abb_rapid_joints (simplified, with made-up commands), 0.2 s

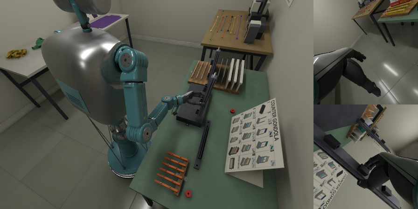R joints -33 20 5 119 -80 -49 16, 306 -500 968, 18 -98 -2, 98 18 7, 33, tips 16 23 124, 24 71 125, 7 71 125. L joints -7 30 -5 142 16 -90 26, 350 259 959, 0 0 -100, -100 0 0, 96, tips 15 12 123, 23 -106 124, 6 -106 125. Torso joints 389. Base. Camera -326 -624 1600, 54 41 -74, 56 -83 -5
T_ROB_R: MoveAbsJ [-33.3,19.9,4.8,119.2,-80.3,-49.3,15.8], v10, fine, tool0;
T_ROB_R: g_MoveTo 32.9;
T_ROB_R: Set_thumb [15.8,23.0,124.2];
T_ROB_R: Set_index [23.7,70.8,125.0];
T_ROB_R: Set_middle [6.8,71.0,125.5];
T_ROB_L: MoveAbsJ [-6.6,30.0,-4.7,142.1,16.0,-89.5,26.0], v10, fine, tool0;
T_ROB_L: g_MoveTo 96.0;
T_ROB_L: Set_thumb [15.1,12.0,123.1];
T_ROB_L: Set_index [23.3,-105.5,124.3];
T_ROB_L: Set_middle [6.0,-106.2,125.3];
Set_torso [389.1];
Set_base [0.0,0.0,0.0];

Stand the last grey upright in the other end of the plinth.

T_ROB_R: MoveAbsJ [-31.9,19.3,3.3,118.6,-81.4,-49.9,13.2], v50, fine, tool0;
T_ROB_R: g_MoveTo 18.3;
T_ROB_R: Set_thumb [15.7,50.0,116.1];
T_ROB_R: Set_index [21.8,58.2,121.9];
T_ROB_R: Set_middle [5.5,57.1,121.1];
T_ROB_L: MoveAbsJ [-6.7,30.0,-4.6,142.1,16.1,-89.5,26.0], v10, fine, tool0;
Set_base [0.0,0.2,0.0];
